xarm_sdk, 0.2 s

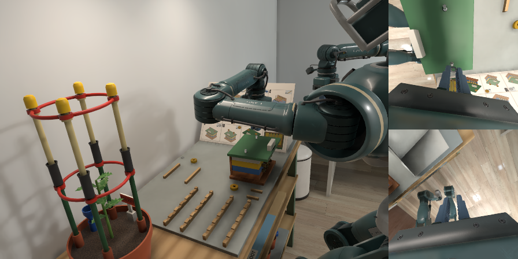R 328 -228 194, 0 1 -100, 3 -100 -1, 18. L 422 79 171, 2 0 -100, 100 9 2, 14. Base. Camera -236 798 566, 77 -51 -37, -58 -80 -11
right.set_servo_cartesian([328.4, -228.0, 193.9, -179.4, 0.2, 1.6])
right.set_gripper_position(135)
left.set_servo_cartesian([421.5, 78.6, 170.6, 178.8, 0.2, 95.0])
left.set_gripper_position(107)
base.move(0.0, 0.0, 0.0)

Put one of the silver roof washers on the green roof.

right.set_servo_cartesian([328.5, -228.1, 193.8, -179.4, 0.2, 1.6])
left.set_servo_cartesian([419.1, 78.7, 170.9, 179.1, -0.2, 94.2])
left.set_gripper_position(3)
base.move(0.0, -0.1, 0.0)
